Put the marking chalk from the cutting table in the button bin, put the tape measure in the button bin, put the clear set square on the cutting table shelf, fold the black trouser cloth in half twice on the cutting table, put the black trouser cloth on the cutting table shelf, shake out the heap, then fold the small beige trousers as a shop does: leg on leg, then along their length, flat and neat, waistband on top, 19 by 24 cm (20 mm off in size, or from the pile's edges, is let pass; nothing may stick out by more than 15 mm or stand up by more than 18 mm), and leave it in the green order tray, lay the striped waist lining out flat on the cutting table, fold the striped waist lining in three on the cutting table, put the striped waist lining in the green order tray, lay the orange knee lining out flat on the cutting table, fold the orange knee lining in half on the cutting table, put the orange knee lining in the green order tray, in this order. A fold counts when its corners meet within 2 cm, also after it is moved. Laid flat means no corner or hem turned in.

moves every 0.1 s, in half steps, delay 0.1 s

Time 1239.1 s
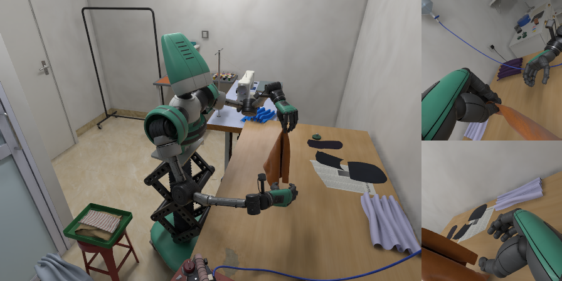C530 R574682465527529592596500472044t515517624i521576625m504576626r487577622l472578610e469693469 L583638512513593466469536588000t515458624i523450626m504451626r487453622l472451610e556655614

R501502508502490500500 L480498504504528502500
R501502508502490500500 L480496504502528502500
R501500508502490500500 L482498504502528502500
R499502508502490500500 L482498504502528500500
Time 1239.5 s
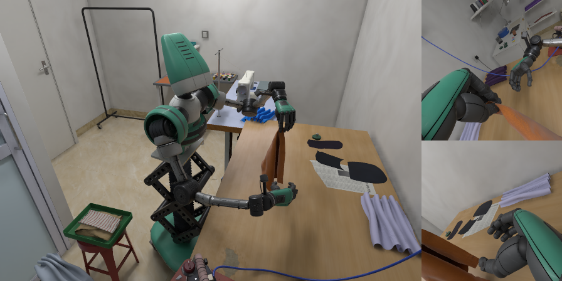C530 R574682467519528594598500480044t515517624i521576625m504576626r487577622l472578610e471692468 L578638513504594467490533594000t515458624i523450626m504451626r487453622l472451610e556655613

R499500508502490500500 L480498504502528500500
R499500508502490500500 L480496502504528500500
R499502508502490500500 L480498502504528500500
R501502508502490500500 L480498502504528500500
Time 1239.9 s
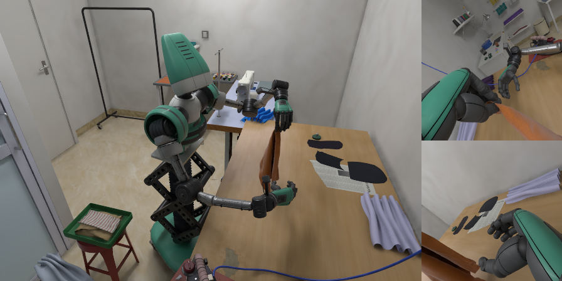C530 R574682469512527596599501487044t515517624i521576625m504576626r487577622l472578610e473690468 L574638514497595469510531594000t515457624i523450626m504451626r487453622l472451610e557654610

R501500508502492500500 L480498504502528500500
R499500508500492500500 L480496504502528500500
R499502508500490500500 L480498504504528500500
R501500508502490500500 L480498502504528500500
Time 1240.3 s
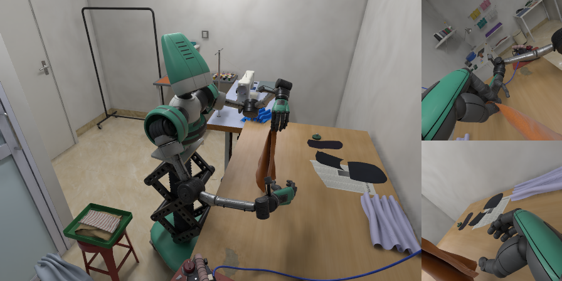C530 R573683471506526596600501494044t515517624i521576625m504576626r487577622l472578610e476689467 L570638515491596472530530591000t515457624i523450626m504451626r487453622l472451610e557653606

R501502508502490500500 L480498502504528500500
R499502508502490500500 L480498502502528500500
R499500508502490500500 L480498502502528498500
R499502510502490500500 L480498504502528498500
